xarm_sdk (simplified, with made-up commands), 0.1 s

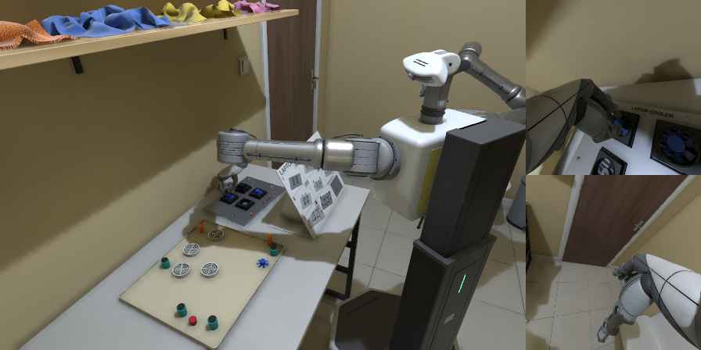R 427 -522 362, 0 0 -100, 100 0 0, 104, tips 9 -10 133, 25 112 135, 7 113 135, -11 113 131. L 630 467 53, 0 0 -100, -26 -96 0, 9, tips 16 -36 134, 26 -61 135, 7 -62 135, -11 -44 71. Base. Camera -539 856 819, 78 -38 -49, -46 -89 -5
right.set_servo_cartesian([426.8, -522.3, 361.9, -179.9, -0.1, 90.0])
right.set_gripper_position(850)
right.move_thumb(8.8, -10.0, 133.1)
right.move_index(24.9, 112.2, 134.9)
right.move_middle(6.5, 112.7, 135.3)
right.move_ring(-11.4, 113.1, 131.3)
left.set_servo_cartesian([629.6, 466.7, 53.3, 180.0, 0.1, -15.4])
left.set_gripper_position(74)
left.move_thumb(16.2, -36.3, 133.9)
left.move_index(25.6, -61.3, 135.2)
left.move_middle(7.3, -61.7, 135.2)
left.move_ring(-10.7, -43.7, 71.1)
base.move(0.0, 0.0, 0.0)

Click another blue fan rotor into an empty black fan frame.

left.set_servo_cartesian([629.7, 466.8, 49.6, 180.0, 0.1, -15.4])
left.set_gripper_position(44)
left.move_thumb(16.6, -38.6, 133.9)
left.move_index(25.7, -60.7, 135.3)
left.move_middle(7.3, -61.3, 135.1)
left.move_ring(-10.7, -43.7, 71.2)
base.move(-0.1, 0.0, 0.0)
